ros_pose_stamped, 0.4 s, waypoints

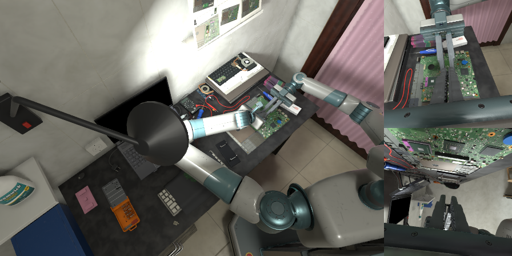R 569 24 113, -47 84 -26, -87 -49 0, 13. L 559 39 137, 37 -67 -64, -87 -49 0, 4. Base. Camera 24 460 1131, 47 -4 -88, -19 -98 -5
right_pose: {position: {x: 0.5686, y: 0.0238, z: 0.1132}, orientation: {x: -0.684, y: 0.403, z: 0.525, w: 0.306}}
right_gripper: {position: 0.0135}
left_pose: {position: {x: 0.5589, y: 0.0388, z: 0.1366}, orientation: {x: 0.783, y: -0.457, z: 0.364, w: 0.213}}
left_gripper: {position: 0.0038}
base: {forward: 0.0000, left: 0.0000, turn_left: 0.000}

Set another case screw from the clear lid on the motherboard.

right_pose: {position: {x: 0.5709, y: 0.0188, z: 0.1097}, orientation: {x: -0.684, y: 0.403, z: 0.525, w: 0.306}}
right_gripper: {position: 0.0205}
left_pose: {position: {x: 0.5595, y: 0.0391, z: 0.1365}, orientation: {x: 0.782, y: -0.458, z: 0.365, w: 0.213}}
left_gripper: {position: 0.0053}
base: {forward: -0.0001, left: 0.0001, turn_left: 0.001}
